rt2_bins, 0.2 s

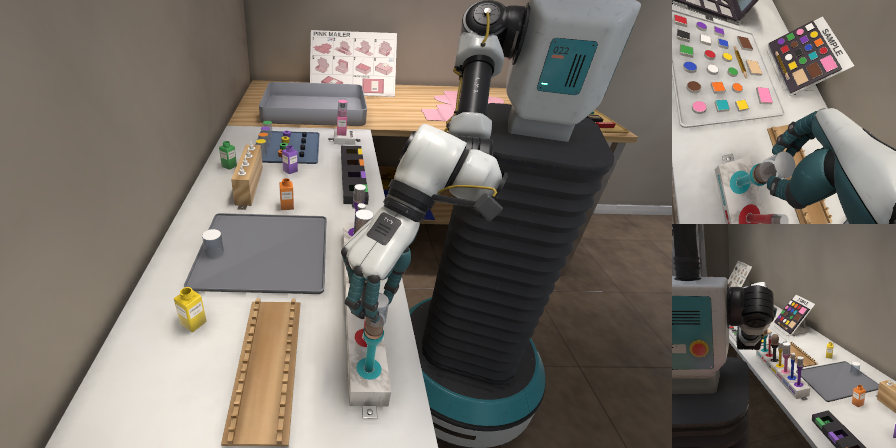R 665 -241 192, 1 1 -100, 90 -44 1, 24, tips 15 25 125, 25 63 126, 6 65 125, -10 43 56, -22 42 51. Base. Camera 1081 -175 620, -78 -25 -57, -33 94 3

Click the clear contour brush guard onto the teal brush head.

0 128 127 119 128 128 128 230 128 128 128 128 128 128 128 128 128 128 128 128 128 128 128 128 128 128
